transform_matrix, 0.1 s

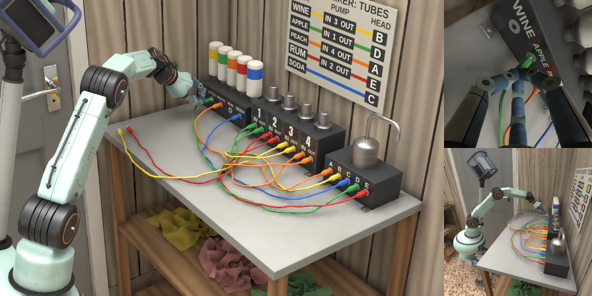R 669 352 57, 73 0 -68, 33 -87 36, 0, tips 0 -6 148, 6 4 148, -6 3 149. Base. Camera -453 -1343 975, 51 71 -48, 82 -58 1
matrix: 0.597 0.335 0.729 0.669 0.490 -0.872 -0.001 0.352 0.635 0.358 -0.685 0.057; gripper: 0.000; thumb: 0.000 -0.006 0.148; index: 0.006 0.004 0.148; middle: -0.006 0.003 0.149
base: 0.000 0.000 0.000

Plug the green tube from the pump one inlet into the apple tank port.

matrix: 0.597 0.334 0.730 0.671 0.474 -0.880 0.015 0.352 0.648 0.337 -0.684 0.057; thumb: 0.000 0.005 0.143; index: -0.007 -0.004 0.141; middle: 0.008 -0.005 0.141
